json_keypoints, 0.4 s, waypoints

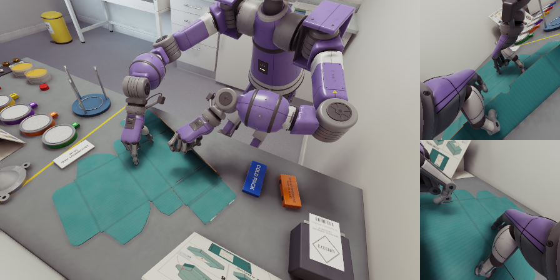R 657 -65 815, -7 15 -99, 89 45 1, 63, tips 16 -7 123, 15 98 125, 6 44 74, -10 40 66. L 567 52 853, 20 -6 -98, -94 26 -21, 30, tips 16 -17 107, 16 -79 109, 6 -43 74, -10 -40 66. Base. Camera 844 378 1378, -53 -42 -74, -68 73 8
{"right": {"points": [665.6, -83.7, 933.4, 620.2, -84.0, 814.9, 694.4, -47.0, 815.4], "thumb": [16.5, -7.1, 123.0], "index": [14.9, 97.7, 125.4], "middle": [6.0, 43.9, 74.0], "ring": [-10.1, 40.0, 66.2]}, "left": {"points": [542.2, 58.5, 970.7, 543.2, 58.2, 848.2, 589.9, 45.4, 858.6], "thumb": [16.4, -16.6, 106.7], "index": [15.6, -78.8, 108.8], "middle": [6.2, -43.4, 74.2], "ring": [-9.9, -40.1, 66.0]}, "base": [0.0, 0.0, 0.000]}

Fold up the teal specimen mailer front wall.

{"right": {"points": [662.1, -83.5, 920.9, 617.3, -83.3, 802.6, 689.2, -47.3, 802.7], "thumb": [19.1, -7.1, 123.0], "index": [17.0, 91.6, 127.3], "middle": [6.0, 43.9, 73.9], "ring": [-10.1, 40.0, 66.1]}, "left": {"points": [494.8, 143.3, 955.5, 499.0, 140.9, 833.0, 541.0, 116.0, 845.2], "thumb": [15.1, -15.7, 107.6], "index": [15.2, -78.7, 108.8], "middle": [6.2, -43.5, 73.9], "ring": [-9.9, -40.1, 65.7]}, "base": [0.1, 0.0, 0.000]}
